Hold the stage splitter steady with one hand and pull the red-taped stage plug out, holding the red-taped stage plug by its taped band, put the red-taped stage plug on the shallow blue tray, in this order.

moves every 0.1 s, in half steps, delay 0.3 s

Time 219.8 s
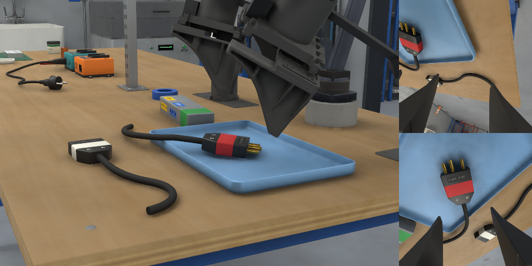C514 R514535456478597491486487402071 L525534410452582531479524405075

hold
hold
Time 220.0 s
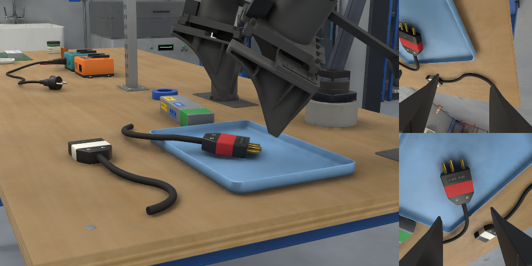C514 R514535456478597490486487402071 L525534410452582531479524405075

hold
hold
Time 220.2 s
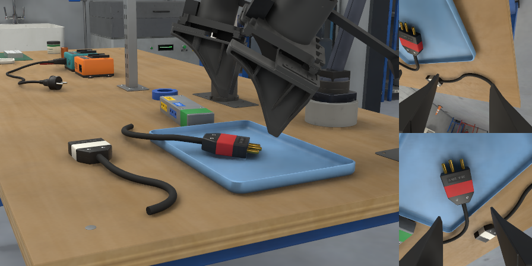C514 R514535456478597490486487402071 L525534410452582531479524405075

hold
hold
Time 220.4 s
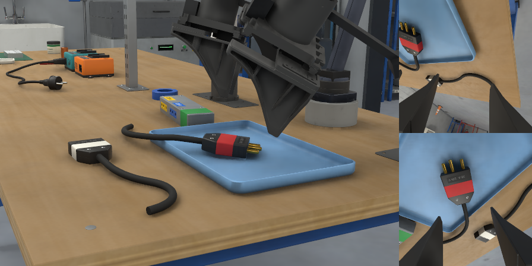C514 R514535456478597490486487402071 L525534409452582531479524405075

done
